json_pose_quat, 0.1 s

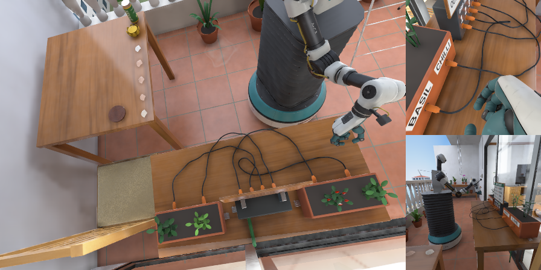R 595 -259 139, 57 12 -81, -32 -88 -36, 12, tips 18 28 106, 17 66 108, 7 43 74, -10 40 66, -21 39 60. Base. Camera 632 -730 1020, -36 0 -93, 44 88 -17
{"arm": {"position": [0.595, -0.259, 0.139], "rotation": [0.128, -0.928, 0.212, -0.278], "gripper": 0.012, "thumb": [0.018, 0.028, 0.106], "index": [0.017, 0.066, 0.108], "middle": [0.007, 0.043, 0.074], "ring": [-0.010, 0.040, 0.066], "little": [-0.021, 0.039, 0.060]}, "base": [0.000, 0.000, 0.000]}

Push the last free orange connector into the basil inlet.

{"done": true}
